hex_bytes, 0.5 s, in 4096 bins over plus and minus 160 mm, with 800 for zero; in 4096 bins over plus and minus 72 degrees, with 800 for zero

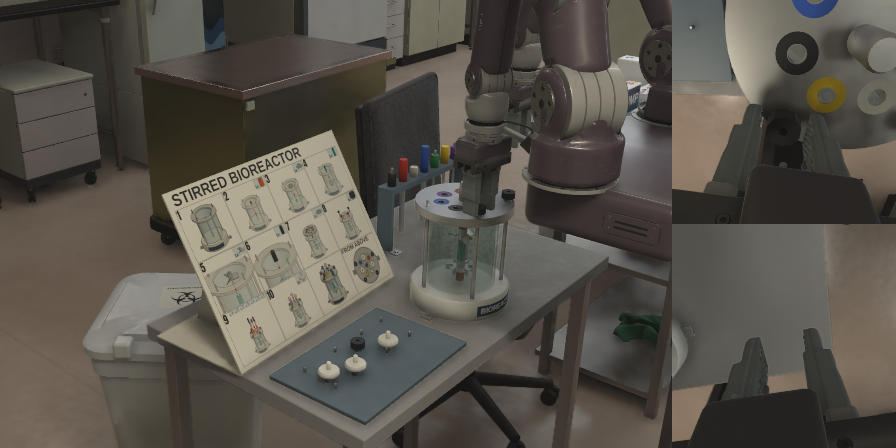R 383 549 1718, 0 100 0, 65 0 76, 30. L 251 558 1371, 0 100 0, 76 0 65, 34. Base. Camera 782, 0 40 92, 100 0 0

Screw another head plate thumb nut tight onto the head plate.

800800800800800800AE280B8007FF800805175A40800800800
